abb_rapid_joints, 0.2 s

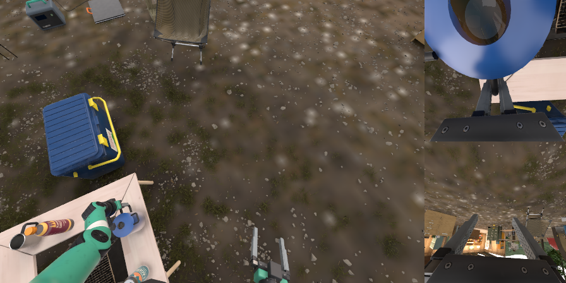R joints -1 -48 140 -1 -44 1, 217 -199 771, 75 0 -66, 0 100 0, 80. L joints 76 12 37 4 -45 -31, 77 460 473, 7 7 -100, -74 67 0, 12. Torso joints 188. Base. Camera 253 19 1398, 34 13 -93, 35 -94 0
T_ROB_R: MoveAbsJ [-0.8,-47.8,140.1,-0.8,-43.6,1.2], vmax, fine, tool0;
T_ROB_R: g_MoveTo 80.0;
T_ROB_L: MoveAbsJ [76.1,11.9,37.5,3.8,-44.7,-31.0], vmax, fine, tool0;
T_ROB_L: g_MoveTo 11.8;
Set_torso [187.6];
Set_base [0.0,0.0,0.0];

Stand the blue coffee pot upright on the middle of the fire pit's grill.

T_ROB_R: MoveAbsJ [-2.2,-47.9,140.0,-2.3,-43.5,3.3], vmax, fine, tool0;
T_ROB_L: MoveAbsJ [84.6,11.7,42.5,4.4,-50.5,-46.6], vmax, fine, tool0;
T_ROB_L: g_MoveTo 6.3;
Set_base [-0.1,0.1,0.0];
